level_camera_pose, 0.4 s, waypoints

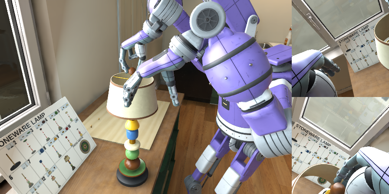R -40 233 693, -1 100 -1, -93 -1 37, 20, tips 13 28 124, 23 63 125, 6 63 125, -10 43 56. L 24 240 475, 0 100 0, 100 0 -9, 96, tips 15 12 123, 21 -106 124, 4 -106 125, -13 -107 122. Base. Camera 722, 1 44 90, 100 -3 0
R490558423499600499407499537020t500500500i500500500m500500500r500500500 L506560369500600500600500491096t500500500i500500500m500500500r500500500 B500500500

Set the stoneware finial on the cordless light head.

R490558423500600499406501535019i500501500m500501500
